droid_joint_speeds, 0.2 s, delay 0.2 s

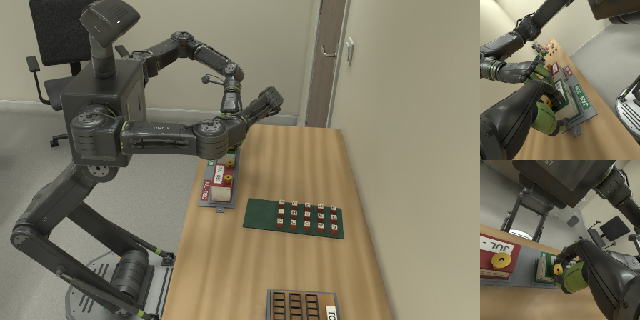R joints 91 3 -88 64 131 -97 -96, 402 57 88, -7 2 -100, -94 34 7, 16, tips 14 30 124, 24 62 125, 6 60 123, -10 41 63, -21 39 57. L joints 93 71 -99 115 134 -51 -64, 372 170 75, 0 -28 -96, -1 96 -28, 33, tips 16 -23 124, 24 -72 126, 6 -70 125, -10 -40 66, -22 -39 60. Torso joints 356. Base. Camera 469 -1238 880, -2 84 -55, 100 5 3

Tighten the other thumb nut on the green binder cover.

[0.26, 0.69, -0.29, 1.11, -0.35, 1.57, 1.84, 1.00, -0.001, -0.021, 0.008, -0.001, 0.007, 0.002, -0.001, 0.008, 0.005, 0.000, 0.000, -0.007, -0.001, 0.000, -0.005, 0.03, 0.01, 0.02, 0.00, 0.02, -0.03, 0.02, 0.64, 0.000, 0.000, 0.000, 0.000, 0.000, 0.000, 0.004, -0.005, -0.001, 0.000, 0.000, 0.000, 0.000, 0.000, 0.000, -0.016, 0.000, 0.000, 0.00]
